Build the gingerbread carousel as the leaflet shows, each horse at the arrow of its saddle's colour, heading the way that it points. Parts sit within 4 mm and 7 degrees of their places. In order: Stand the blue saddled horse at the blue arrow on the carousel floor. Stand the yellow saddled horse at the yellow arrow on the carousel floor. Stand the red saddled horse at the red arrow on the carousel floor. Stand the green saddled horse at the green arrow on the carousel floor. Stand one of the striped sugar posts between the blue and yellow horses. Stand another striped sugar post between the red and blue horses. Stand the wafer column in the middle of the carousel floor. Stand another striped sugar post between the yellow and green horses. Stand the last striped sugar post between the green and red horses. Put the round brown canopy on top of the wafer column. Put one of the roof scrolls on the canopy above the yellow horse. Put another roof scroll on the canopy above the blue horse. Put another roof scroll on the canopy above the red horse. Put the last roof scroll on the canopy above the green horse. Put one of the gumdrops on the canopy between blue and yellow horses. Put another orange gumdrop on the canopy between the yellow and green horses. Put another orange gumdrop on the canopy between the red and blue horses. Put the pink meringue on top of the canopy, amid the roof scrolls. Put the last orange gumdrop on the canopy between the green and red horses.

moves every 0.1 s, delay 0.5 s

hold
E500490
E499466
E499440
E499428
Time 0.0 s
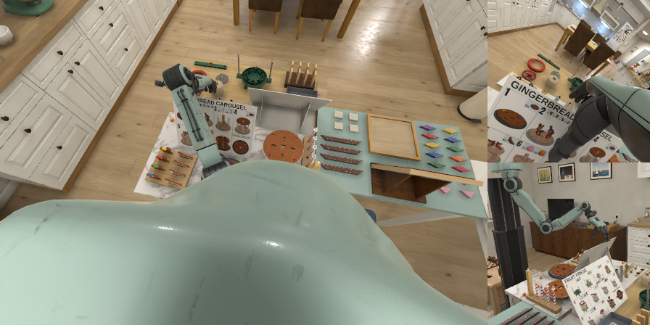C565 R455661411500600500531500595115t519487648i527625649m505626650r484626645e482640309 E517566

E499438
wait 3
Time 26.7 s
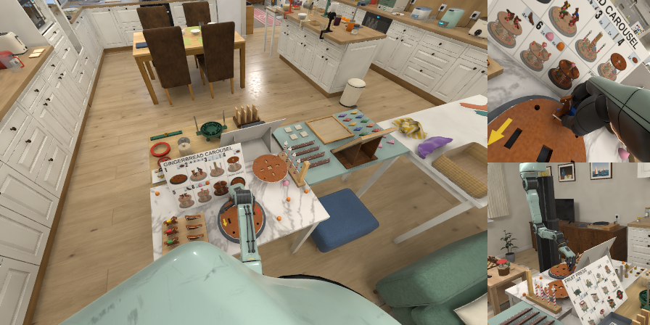C549 R494720378511599500469503595000t521550647i530564649m508567649r486552568e510658265 E554550

Rt500499500i500501500
Rt500498500i500501500m500501500
Rt500496500i500503500m500503499
Rt499490501i500509500m501507500r500499503
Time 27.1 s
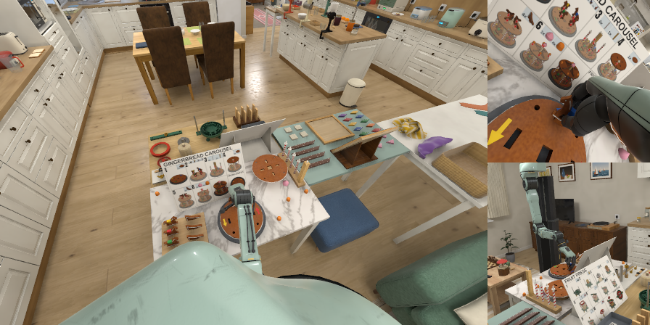C549 R494720378511599500469503595000t521549647i530565649m508568649r486552568e510658265 E554550

Rt499485502i500513501m501508501r500499506
Ri501510501r500499506
Rt499495501i501503501r500499506
Rm500501500r500499505
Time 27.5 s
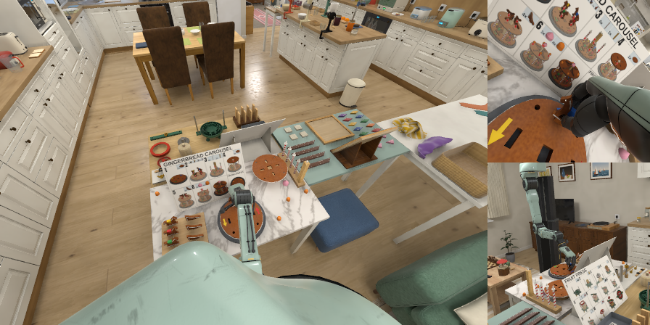C549 R494721378511599500469504595002t521547647i530567649m507570649r486552568e510658265 E554550

Ri500499500r500498505
hold
hold
R500495499
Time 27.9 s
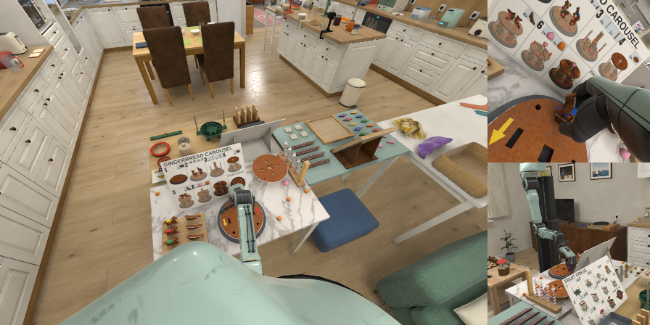C549 R494721378511599500469504595026t520533649i531579650m508578650r486550575e510658265 E554550

R501492498
R501491498
R501491498
R500490498
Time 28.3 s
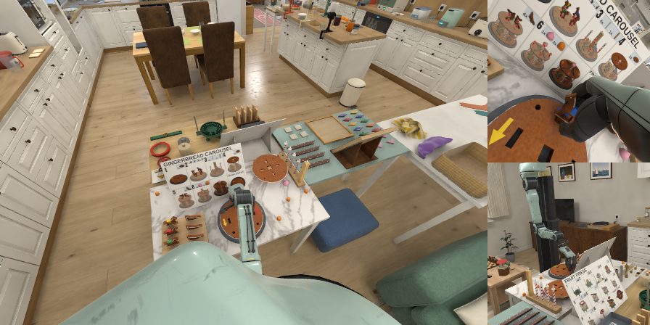C549 R494721378511599500469504595025t519534649i531578650m508578650r486548580e510658265 E554550

R500492498
R501495499
hold
hold
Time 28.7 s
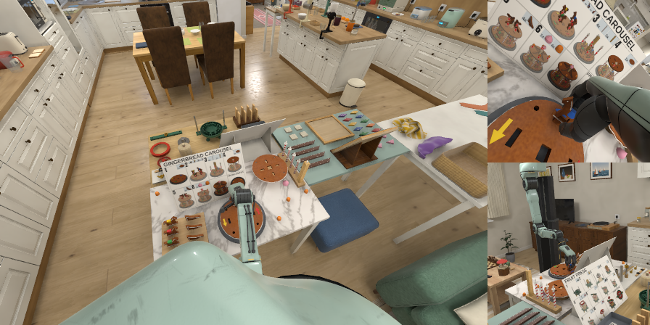C549 R494717378511599500469504595025t519534649i531578650m508578650r486548580e510659264 E554550

R500500499
hold
hold
hold
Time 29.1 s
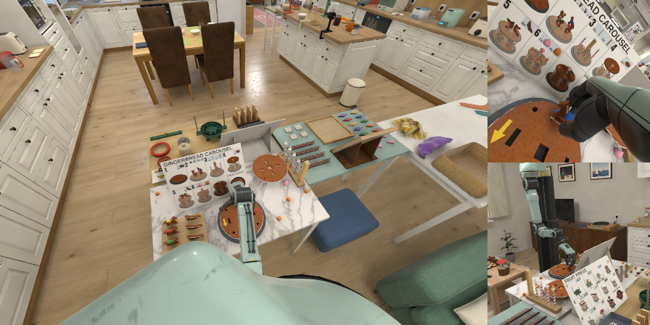C549 R494714377511599500469504595025t519534649i531578650m508578650r486548580e510659264 E554550

Rt500504500i500497500m500496500
Rt500505500i500495500m500495500
Rt500505500i500495500m500495500
Rt500505500i500495500m500495500
Rt500504500i500495500m500495500
Rt500505500i500495500m500495500
Rt500505500i500495500m500494500
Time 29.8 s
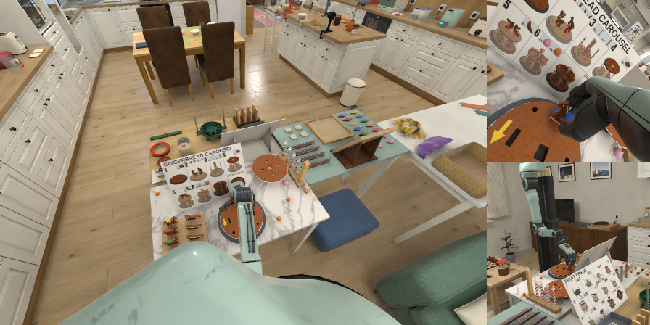C549 R494714377511599500469504595019t519537649i531575650m508575650r486548580e510659264 E554550

Rt500501500i500499500m500499500
Rt501510496i499496498m499496497r500501499
Rt502520492i498492496m499492495r500500496
Rt503526490i497488495m499488494
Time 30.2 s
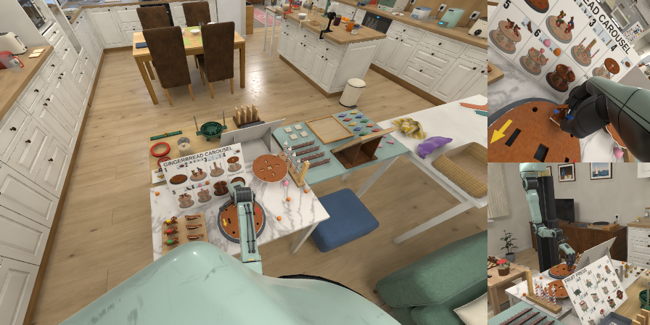C549 R494714377511599500469504595008t519542649i531569650m508569650r486548580e510659264 E554550

Rt503524491r500500496
R501497500499500501500r500500497
R501492501497499501500r500500497
R501491503493498502500r500501497
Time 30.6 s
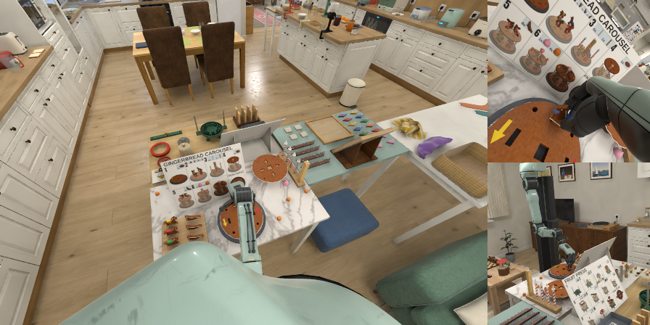C549 R494714377511599500469504595005t519544648i531568650m508568650r486549578e510659264 E554550

R502493505489497505500
R503495506487497506500r500501497
R503496506488497504500
R502497504492498503500r500501497
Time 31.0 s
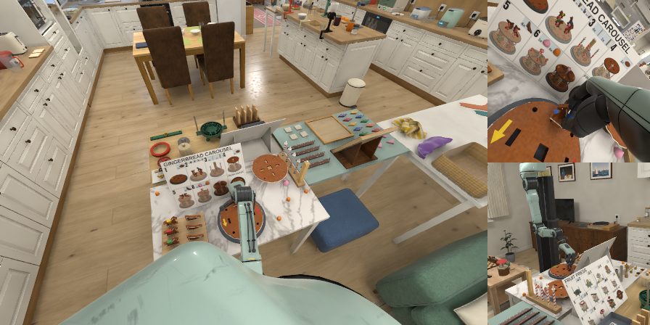C549 R494713378510599498468506595004t519544648i530568650m508567650r486548573e510658266 E554550

hold
R500499498499500500500
Rt502523491r500501499
hold
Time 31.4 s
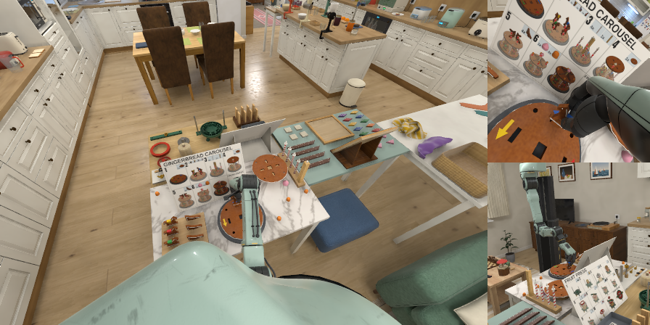C549 R495711379504598480463520591004t519544648i530568650m508567650r486550570e511655278 E554550

hold
hold
hold
R499503501501498501500
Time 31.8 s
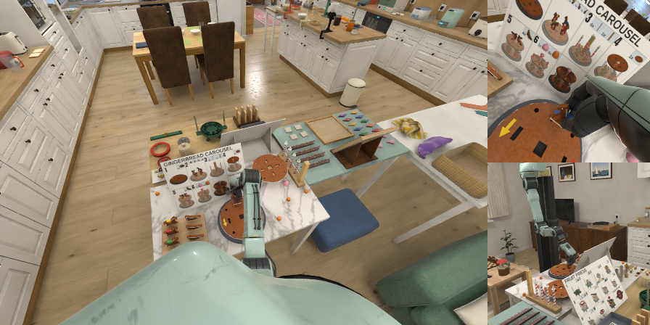C549 R495710380503597477462522590004t519544648i530568650m508567650r486551568e512654281 E554550

R497506503501496502500
R498506503500497502500
R500505501
R501504499
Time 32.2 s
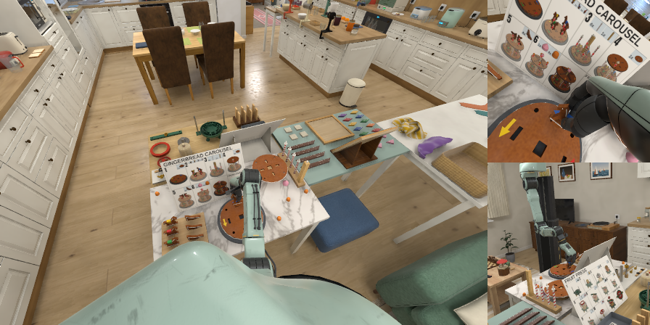C549 R495710380503597477462522590004t519544648i530568650m508567650r486551567e511654281 E554550

R500503498
R500502499
R501502500
R503502502
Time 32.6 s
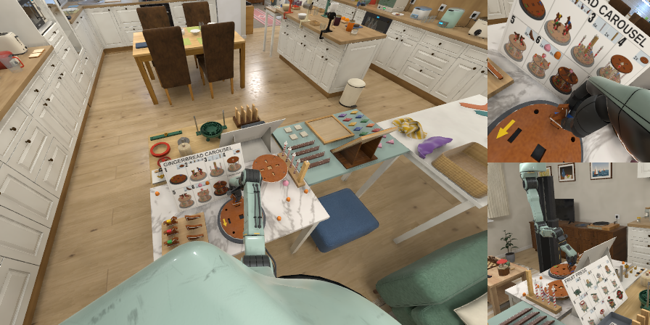C549 R494713381501597478458521588004t519544648i530568650m508567650r486551567e512653282 E554550

R504501503501500500500
R504500501504500501500
R503500497508501502500
R502501492512501501500
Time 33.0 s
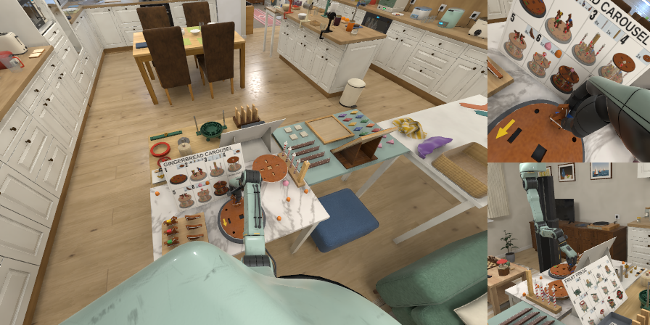C549 R494714381501597478458521588004t519544648i530568650m508567650r486551567e512653283 E554550

R501502490514501499500
R498503490514502497500
R496504490512502495500
R497507492508501496500
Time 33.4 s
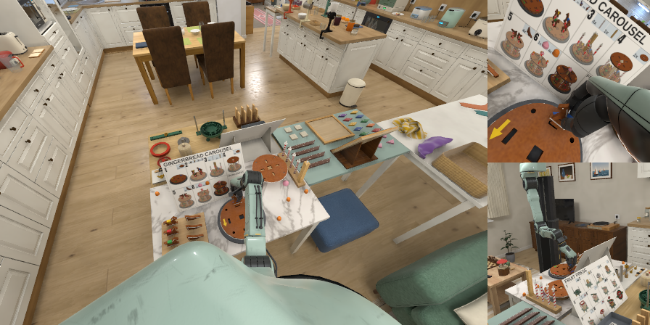C549 R495715382500599484459515590004t519545648i530568650m508568650r486551567e512654279 E554550

R498509494505500497500
R499508497
R499505498
hold
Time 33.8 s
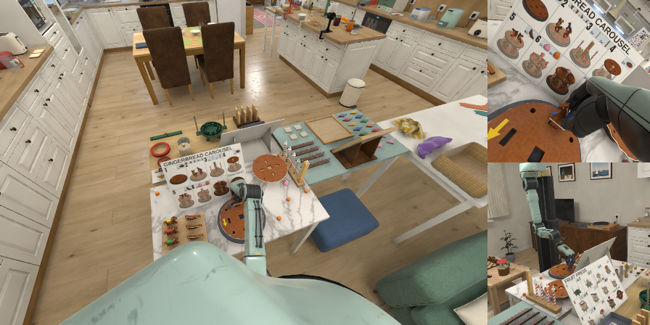C549 R494715380504600503461498592004t519545648i530568650m508568650r486551567e511658265 E554550

hold
hold
hold
Rt501511496i499494498m500494497
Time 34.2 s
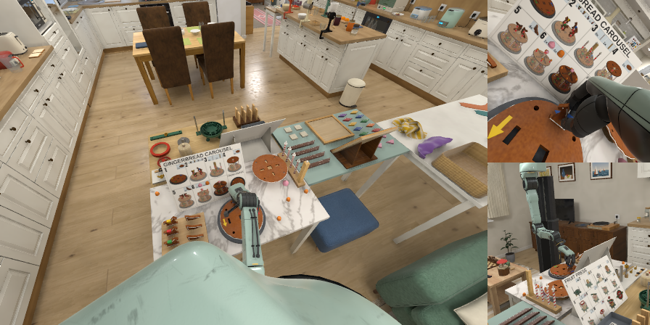C549 R494718378507599508461496592004t519545648i530568650m508568650r486551567e511659261 E554550

Rt499500500i500499500m500499500
Rt500499500i500501500m500501500
hold
Rt500500499i500501500m500501500
Ri500501500m500501500
Rt500496500i500505500m500506500r500500501
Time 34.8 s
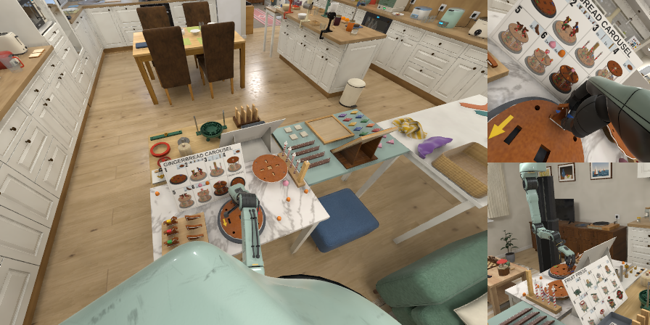C549 R494718378507599508461496592005t519544648i530569650m508568650r486551567e511659261 E554550

Rt500491501i500508500m500509500r500498506
Rt500493501r500499506
Rm500503500r500499507
Rr500499506
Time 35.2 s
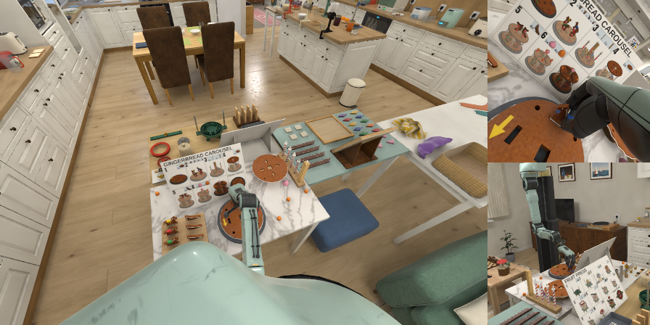C549 R494718378507599508461496592009t519542648i530570650m508570650r486551567e511659261 E554550

Rr500499505
Rr500499503
hold
Rr500500501
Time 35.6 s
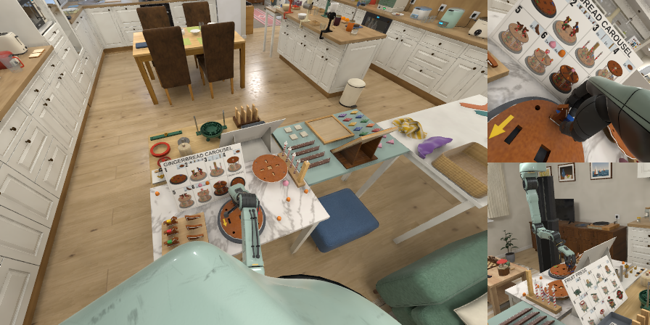C549 R494718378507599508461496592024t519535649i530578650m508578650r486550573e511659261 E554550

Rt501500500
hold
R500494499
R500484499
